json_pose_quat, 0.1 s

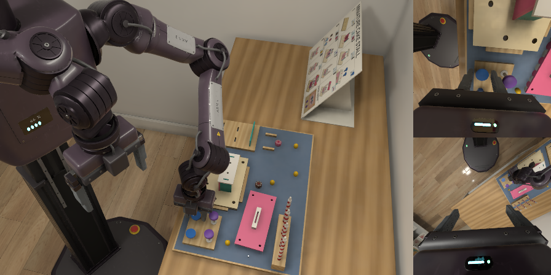R 376 -15 520, 0 0 -100, 0 100 0, 110. L 322 216 43, 0 0 -100, 86 51 0, 41. Base. Camera 782 -181 1114, -46 45 -76, 72 70 -2
{"right": {"position": [0.376, -0.015, 0.520], "rotation": [0.001, 0.000, -1.000, 0.001], "gripper": 0.110}, "left": {"position": [0.322, 0.216, 0.043], "rotation": [0.001, -0.497, -0.868, 0.001], "gripper": 0.041}, "base": [0.000, 0.000, 0.000]}

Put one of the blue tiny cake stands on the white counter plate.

{"left": {"gripper": 0.001}}
